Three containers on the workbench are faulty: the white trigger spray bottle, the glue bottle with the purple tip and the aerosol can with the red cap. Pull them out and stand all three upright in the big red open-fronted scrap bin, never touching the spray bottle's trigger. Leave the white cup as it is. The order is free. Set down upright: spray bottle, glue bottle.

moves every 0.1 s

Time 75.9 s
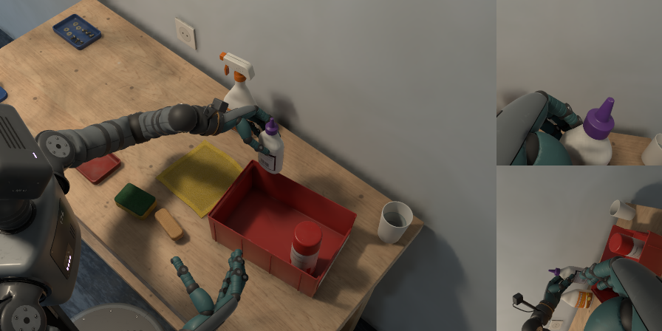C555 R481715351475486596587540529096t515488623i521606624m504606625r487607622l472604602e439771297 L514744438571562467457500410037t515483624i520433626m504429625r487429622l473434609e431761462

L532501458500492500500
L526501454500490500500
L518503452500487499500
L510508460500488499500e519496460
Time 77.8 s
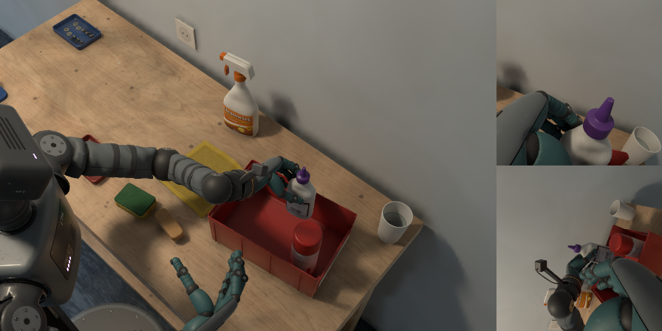C555 R481715351475486596587539529096t515488623i521606624m504606625r487607622l472604602e439771297 L528753412577562485480500402037t515483624i520433626m504429625r487429622l473434609e449760435

L498534502
L498540502
L498540502e487517505
L498536501e489513504
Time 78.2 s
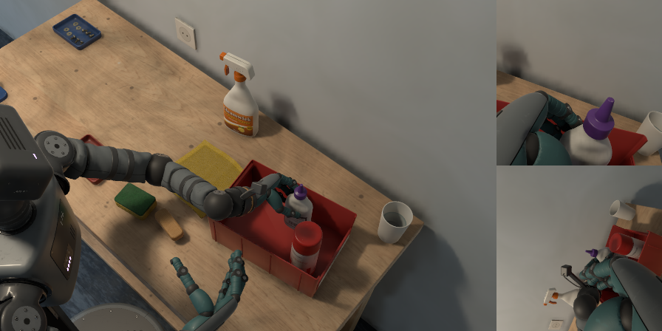C555 R481715351475486596587539529096t515488623i521606624m504606625r487607622l472604602e439771297 L528770412577562485480500402037t515483624i520433626m504429625r487429622l473434609e443768437

L498530501
L498524501
L498519501
L499513500
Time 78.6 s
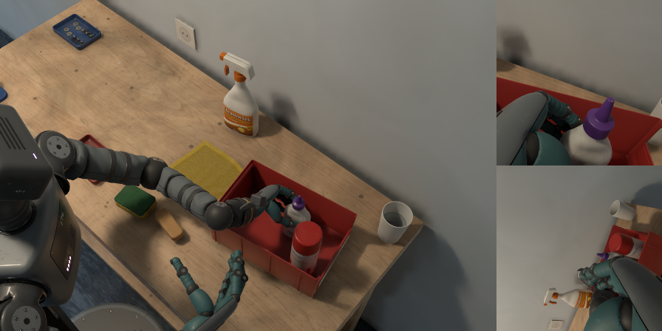C555 R481715351475486596587539529096t515488623i521606624m504606625r487607622l472604602e439771297 L528781412577562485480500402037t515483624i520433626m504429625r487429622l473434609e439773437

L499507500t501485498i500509498m500504499r500502500
Lt500499500i500501500m500501500r500501500
L498501501t500501500i500499500m500499500r500499500l500499500
Lt500501500i500498500m500498500r500498500l500498500
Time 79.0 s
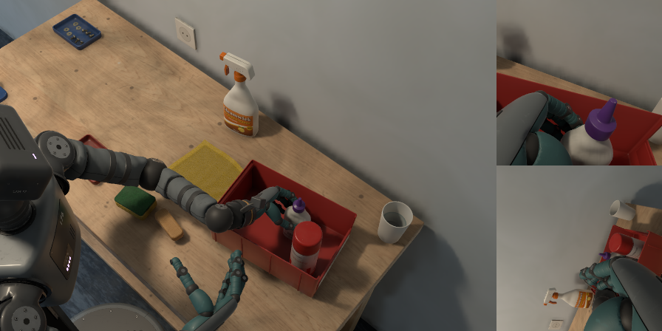C555 R481715351475486596587539529096t515488623i521606624m504606625r487607622l472604602e439771297 L528782412577562485480500402041t515486625i521431626m504428625r487429622l473434609e438774437

Li500498500m500497500r500497500l500497500
L499500501t500501500i500498500m500497500r500497500l500497500
Lt500505499i500490499m500492500r500492500l500488500
Lt500511499i500484499m500487500r500487500l500480500
